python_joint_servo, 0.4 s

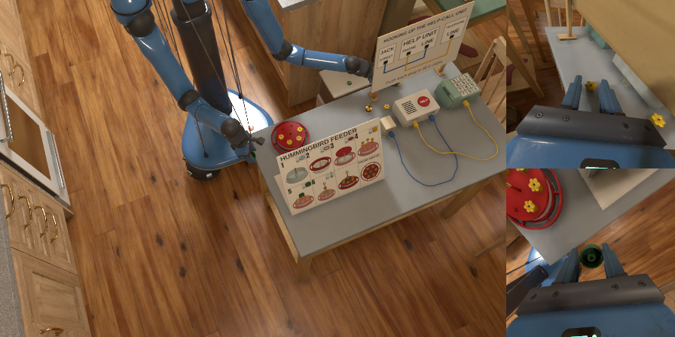R joints -21 28 93 12 -109 140, 566 16 118, 11 25 -96, 92 -40 0, 43. L joints 56 14 76 -14 -25 -165, 421 762 34, 42 81 -41, 88 -47 0, 33. Torso joints 641. Base. Camera 1340 -151 1690, -41 9 -91, 35 93 -7
right.servo_j([-0.365, 0.485, 1.625, 0.207, -1.905, 2.437])
right.gripper.move(0.043)
left.servo_j([0.978, 0.243, 1.329, -0.242, -0.434, -2.880])
left.gripper.move(0.033)
torso.move(0.641)
base.move(0.000, 0.000, 0.000)

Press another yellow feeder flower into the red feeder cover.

right.servo_j([-0.365, 0.484, 1.627, 0.208, -1.906, 2.437])
right.gripper.move(0.033)
left.servo_j([0.978, 0.306, 1.196, -0.285, -0.365, -2.834])
